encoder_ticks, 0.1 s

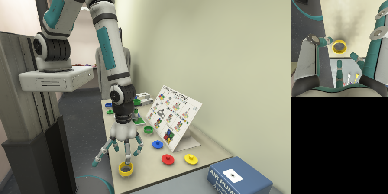R joints 36 43 122 1 16 1, 396 -240 84, 0 1 -100, 79 -61 -1, 70, tips 0 -43 147, 112 -37 130, 25 34 147, -25 35 147, -112 -37 129. Torso joints 865. Base. Camera 442 -684 473, 7 94 -32, 100 -7 2
2456,2532,3434,2063,2231,2056,70,0,-43,147,112,-37,130,25,34,147,-25,35,147,-112,-37,129,865,0,0,2048

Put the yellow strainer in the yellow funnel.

2472,2576,3401,2054,2217,2051,70,0,-42,147,112,-37,130,25,34,147,-25,35,147,-112,-36,129,865,0,0,2048
